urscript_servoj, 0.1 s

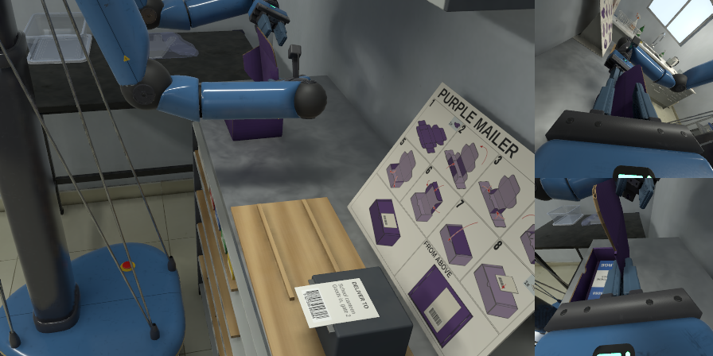R joints 9 12 79 74 -101 80, 493 -64 123, -4 96 -27, 99 8 13, 8. L joints 5 16 86 81 -102 126, 512 37 208, -8 -98 -18, -90 -1 44, 34. Torso joints 750. Base. Camera 170 -1210 637, 22 81 -55, 97 -24 4
servoj([0.1493, 0.2021, 1.3830, 1.2987, -1.7604, 1.3978]) # right
rq_move(234) # right
servoj([0.0877, 0.2731, 1.4936, 1.4202, -1.7723, 2.2003]) # left
rq_move(162) # left
set_torso([0.750])
set_base([0.000, 0.000, 0.0000])

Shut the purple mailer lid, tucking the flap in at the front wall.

servoj([0.1493, 0.2035, 1.3816, 1.2984, -1.7573, 1.4033]) # right
rq_move(254) # right
servoj([0.0897, 0.2178, 1.5309, 1.4184, -1.7735, 2.1833]) # left
